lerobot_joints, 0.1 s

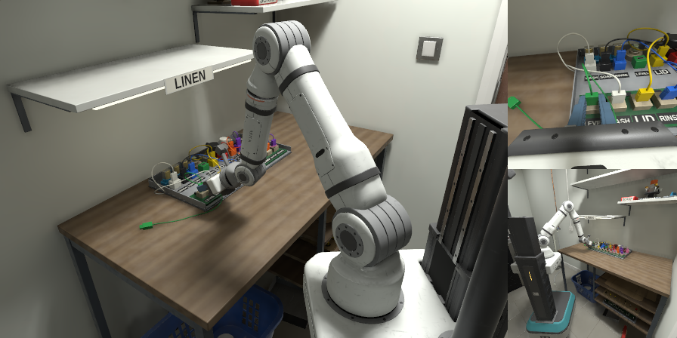R joints 56 37 127 156 44 7, 441 -458 57, 69 -52 -51, -60 -80 0, 21. Torso joints 471. Base. Camera 268 553 651, 1 -88 -47, -100 1 -4
{"j1.pos": 56.3, "j2.pos": 37.3, "j3.pos": 126.6, "j4.pos": 156.2, "j5.pos": 44.3, "j6.pos": 7.5, "grip.pos": 19, "t1.pos": 471.2, "forward.pos": 0.0, "left.pos": 0.0, "turn_left.pos": 0.0}

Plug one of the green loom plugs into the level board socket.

{"j1.pos": 56.3, "j2.pos": 37.3, "j3.pos": 126.8, "j4.pos": 156.2, "j5.pos": 44.8, "j6.pos": 7.4, "grip.pos": 0, "t1.pos": 471.2, "forward.pos": 0.0, "left.pos": 0.0, "turn_left.pos": 0.0}
